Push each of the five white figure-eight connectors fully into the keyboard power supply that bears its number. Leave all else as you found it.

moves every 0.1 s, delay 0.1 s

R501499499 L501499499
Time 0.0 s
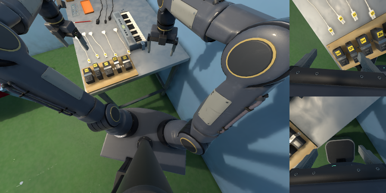C568 R518602353500600500598500482110e549531282 L403602363500600500598500482110e423533287

L501499500500497500500
L502499502500491500500
L503500504500481500500
L504500505500471500500
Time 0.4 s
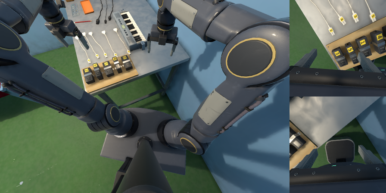C568 R518602354500600500598500482110e549531282 L404602364500600500600500496110e423533289

L505500507500463500500
L505500508500459500500
L506500510500456500500
L506500511501456500500
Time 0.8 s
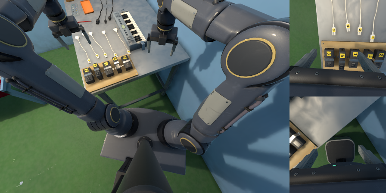C568 R518602354500600500598500482110e549531282 L405602368500600499586500550110e424534292

L507500513501456501500
L508501514500457500500
L509501516500456500500
L508501516500456500500
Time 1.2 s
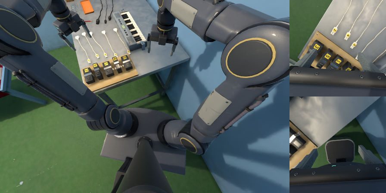C568 R518602354500600500598500482110e549531282 L408603374500600500540500592110e425535298

L509501516501457500500
L508501515501457500500
L507501514500456500500
L507500513500457500500
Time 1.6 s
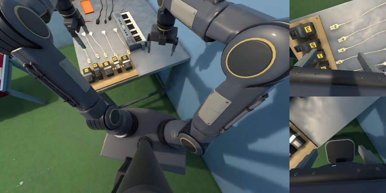C568 R518602353500600500598500482110e549531282 L411604381500600500478500598110e429537305

L507500511500456500500
L506500509501456500500
L505500508500458500500
L504499507500460500500
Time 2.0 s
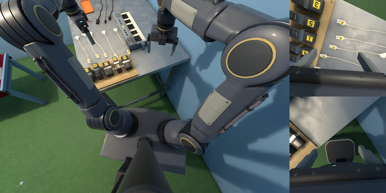C568 R518602353500600500598500482110e549531282 L413604385500600500425500566110e432539309

L504500505500467500500
L503500503501478501500
L501499501500489501500
L501499500500496500500
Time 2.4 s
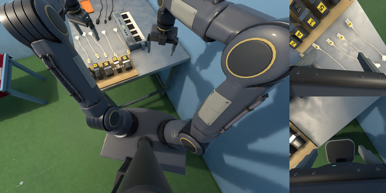C568 R518602353500600500598500482110e549531282 L414604388500600500407500536110e434540312

hold
hold
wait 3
L502498498
hold
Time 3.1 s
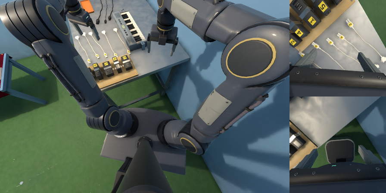C568 R518602353500600500598500482110e549531282 L414605388500600500407500536110e434540312

hold
hold
L500502499500508500460
L499506499500517500460
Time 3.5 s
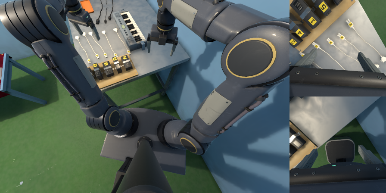C568 R518602353500600500598500482110e549531282 L415604387500600500407500537110e434540311

L498510499500529500460
L497513499500539500500
L496516499500545500500
L496520499501546500460
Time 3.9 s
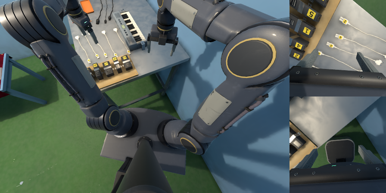C568 R518602353500600500598500482110e549531282 L413609387500600500433500575089e431541312

L495523500501545500460
L494526499500546500464
L494526499500546500500
L494526500500546500500
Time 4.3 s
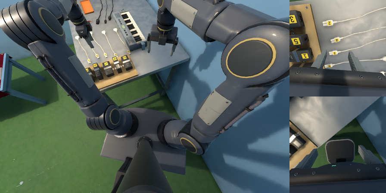C568 R518602353500600500598500482110e549531282 L410621388500600500502500600036e427543313

L495523500500545500500e487509504
L496520500500545501500
L496516499501544500500
L498513499501539500500
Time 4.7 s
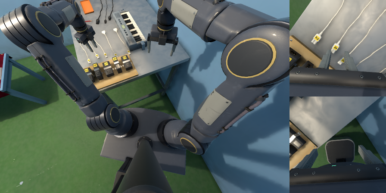C568 R518602353500600500598500482110e549531282 L409630388500600500556500583034e422546315

L498510499500526500500
L499507499500514500500
hold
hold
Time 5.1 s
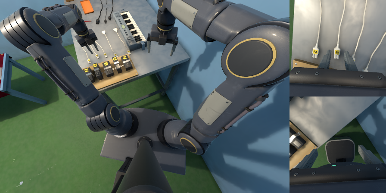C568 R518602353500600500598500482110e549531282 L407634388500600500580500560034e421548315

L501499499
hold
L501501499
L500507499
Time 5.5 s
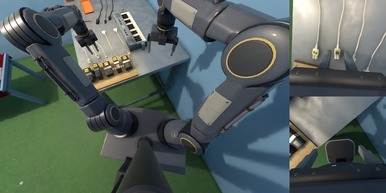C568 R518602353500600500598500482110e549531282 L408634388500600500580500560034e421548315

L500514499
L500518499
L500517500
L500510499
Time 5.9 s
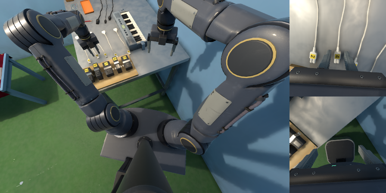C568 R518602353500600500598500482110e549531282 L407641388500600500580500560034e420550318

L501503499
hold
L501498499500500501466
hold
